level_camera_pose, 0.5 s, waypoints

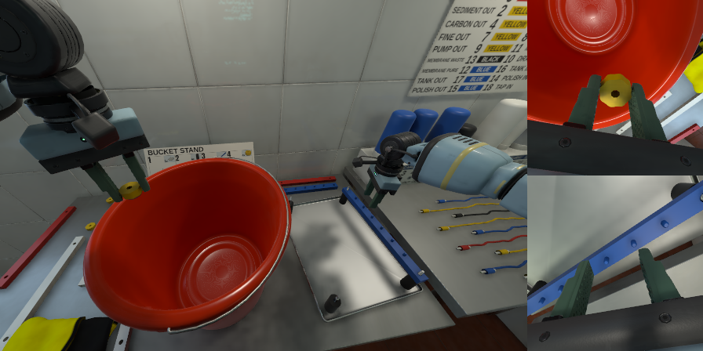R 375 454 422, 0 100 -1, 16 1 99, 50. L -229 210 218, 0 100 1, -80 0 -60, 31. Base. Head 0 40. Camera 617, 0 64 77, 100 0 0
R594614356500600499516501599050 L443552304500600501420500440031 B500500500 E500500

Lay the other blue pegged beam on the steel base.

L443553305500600500420500440021 B579484626
